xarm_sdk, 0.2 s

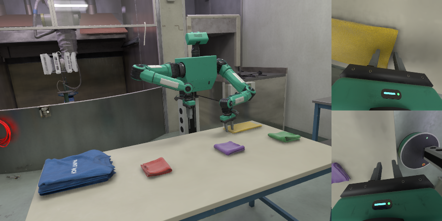R 439 -323 950, -1 1 -100, -100 6 1, 30. L 532 -36 816, 0 15 -99, -4 -99 -15, 40. Base. Camera 1783 -1113 1383, -89 40 -23, 43 90 -7
right.set_servo_cartesian([438.7, -322.8, 950.1, 179.6, 0.3, -93.2])
right.set_gripper_position(232)
left.set_servo_cartesian([532.3, -36.1, 816.4, -171.3, 0.2, -2.1])
left.set_gripper_position(309)
base.move(0.0, 0.0, 0.0)

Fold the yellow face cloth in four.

right.set_servo_cartesian([439.4, -322.9, 949.5, 179.6, 0.3, -93.2])
left.set_servo_cartesian([532.5, -35.2, 812.9, -171.1, 0.3, -2.1])
left.set_gripper_position(310)
base.move(-0.1, 0.0, 0.0)
